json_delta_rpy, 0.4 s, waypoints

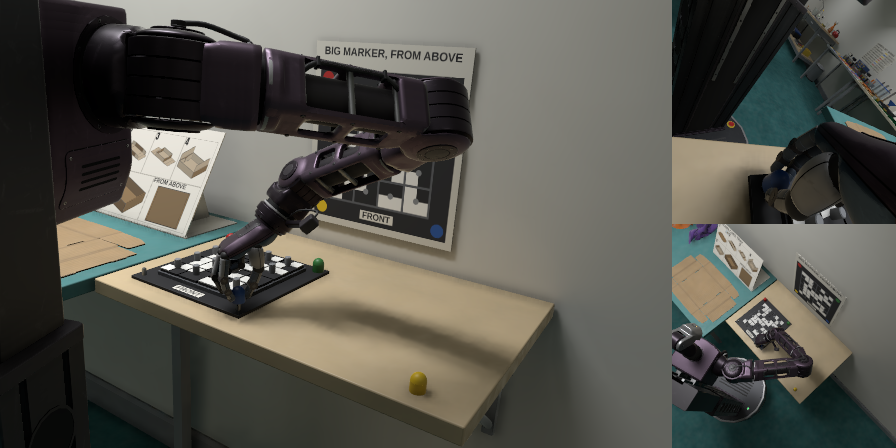R 299 -141 36, -1 2 -100, -51 86 2, 13, tips 13 27 104, 21 52 105, 4 52 105, -8 36 47, -18 35 43. Base. Camera -483 -465 404, 94 21 -28, 23 -97 6

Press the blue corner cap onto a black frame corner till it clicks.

{"arm": {"position": {"x": 0.0, "y": 0.3, "z": -16.2}, "rotation": {"roll": 0.0, "pitch": 0.1, "yaw": 0.0}, "grip": 0.01, "thumb": {"thumb_x": 2.2, "thumb_y": 22.3, "thumb_z": -8.7}, "index": {"index_x": -3.0, "index_y": -13.8, "index_z": -5.0}, "middle": {"middle_x": 0.4, "middle_y": -10.2, "middle_z": -4.7}, "ring": {"ring_x": 0.0, "ring_y": 0.1, "ring_z": -0.1}, "little": {"little_x": 0.3, "little_y": 0.0, "little_z": 0.4}}, "base": {"forward": 0.1, "left": -0.1, "turn_left": 0.0}}
